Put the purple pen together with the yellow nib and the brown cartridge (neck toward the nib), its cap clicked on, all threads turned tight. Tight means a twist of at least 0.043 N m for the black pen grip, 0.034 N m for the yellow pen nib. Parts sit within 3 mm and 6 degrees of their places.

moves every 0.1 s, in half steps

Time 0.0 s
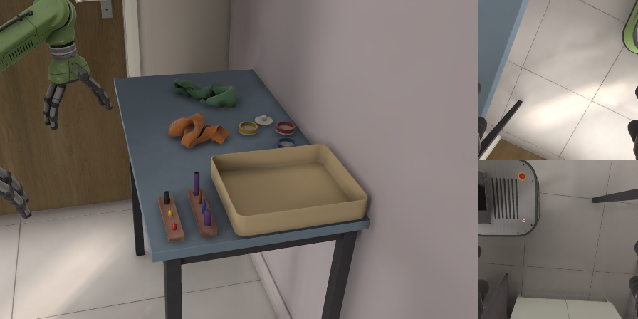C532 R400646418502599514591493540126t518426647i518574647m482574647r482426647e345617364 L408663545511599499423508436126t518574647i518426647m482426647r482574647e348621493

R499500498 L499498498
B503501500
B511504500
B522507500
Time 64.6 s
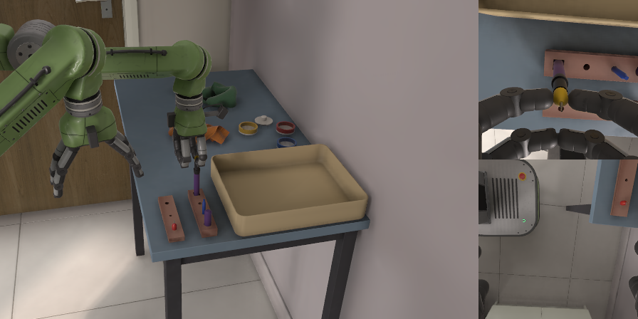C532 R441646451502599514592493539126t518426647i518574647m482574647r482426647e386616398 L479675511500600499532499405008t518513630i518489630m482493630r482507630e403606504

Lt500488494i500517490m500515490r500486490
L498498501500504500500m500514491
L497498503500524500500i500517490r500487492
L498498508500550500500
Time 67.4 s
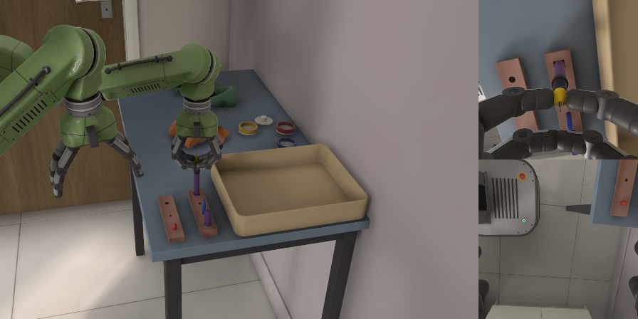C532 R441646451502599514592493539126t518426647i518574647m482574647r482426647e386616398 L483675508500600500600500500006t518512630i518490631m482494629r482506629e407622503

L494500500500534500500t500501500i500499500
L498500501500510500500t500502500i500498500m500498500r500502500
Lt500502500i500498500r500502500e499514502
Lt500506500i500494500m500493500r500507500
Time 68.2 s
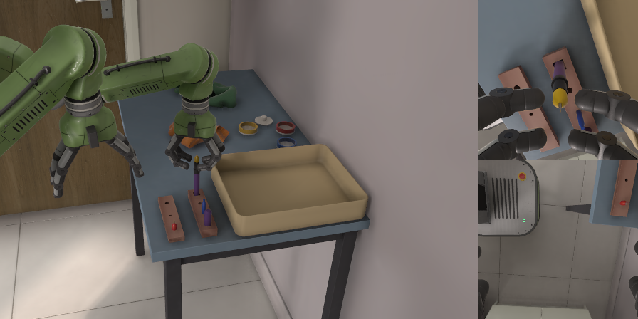C532 R441646451502599514592493539126t518426647i518574647m482574647r482426647e386616398 L483676508500600500599500486022t518520631i518482631m482483630r482516630e407623503

L508498500501436498500m500499500
Re500498500 L514498502501408498500e512494502
L515500505500390500500
L514500508500386500500r500501500
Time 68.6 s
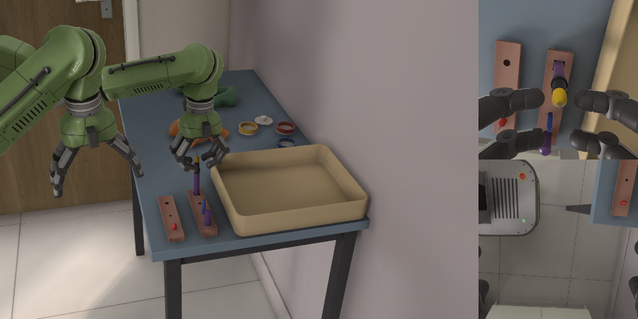C532 R441646451502599514592493539126t518426647i518574647m482574647r482426647e386616398 L486676509500600500587500550021t518519631i518482631m482482631r482518630e409621504

L511498512500386500500
L508498515501386498500
L503498518501386498500
L499498518500386500500
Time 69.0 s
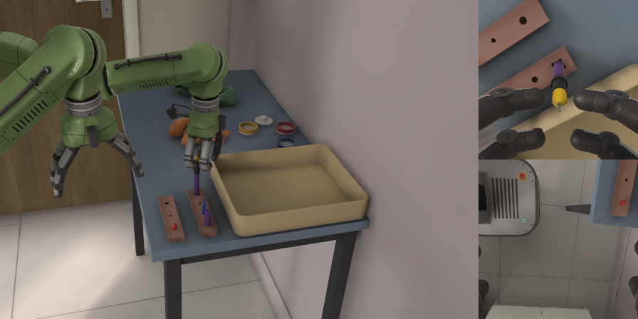C532 R441646451502599514592493539126t518426647i518574647m482574647r482426647e386616398 L488676511500600501528499596021t518519631i518482631m482482631r482518630e411617505

L497498518500386500500
L495500517501386498500
L491500516501386498500e492496506
L485498514500386500500e492496506
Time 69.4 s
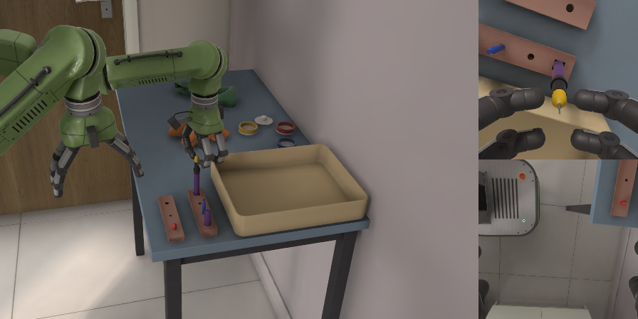C532 R441646451502599514592493539126t518426647i518574647m482574647r482426647e386616398 L487676516500600501437500577021t518519631i518482631m482482631r482519630e410615506

L484498510500386500500e489494503
L481500507500386500500
L480500504500386500500
L479500500500386500500
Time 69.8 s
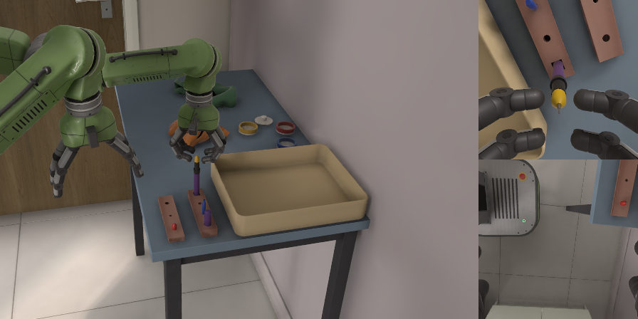C532 R441646451502599514592493539126t518426647i518574647m482574647r482426647e386616398 L484676517500600500401500513021t518519631i518482631m482482631r482519630e407613507

L480498496500384500500
L481498492500386500500
L485498489500386500500
L488498486500386500500
